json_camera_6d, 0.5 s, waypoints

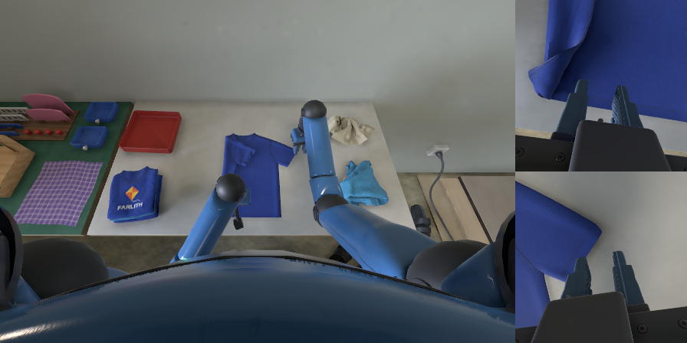R 175 -89 876, -2 45 89, 98 -16 10, 28. L -73 107 757, -2 29 96, 100 1 2, 30. Base. Camera 784, 0 -47 -88
{"right": {"position": [0.175, -0.089, 0.876], "rotation": [-0.185, -0.877, 0.443, 0.983, -0.157, 0.100], "gripper": 0.028}, "left": {"position": [-0.073, 0.107, 0.757], "rotation": [0.008, -0.957, 0.288, 1.000, 0.014, 0.016], "gripper": 0.030}, "base": [0.000, 0.000, 0.000]}

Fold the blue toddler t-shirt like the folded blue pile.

{"right": {"position": [0.172, -0.097, 0.884], "rotation": [-0.196, -0.867, 0.459, 0.981, -0.174, 0.091], "gripper": 0.028}, "left": {"position": [-0.073, 0.121, 0.752], "rotation": [0.002, -0.952, 0.306, 1.000, 0.001, -0.004], "gripper": 0.030}, "base": [0.000, 0.000, 0.000]}
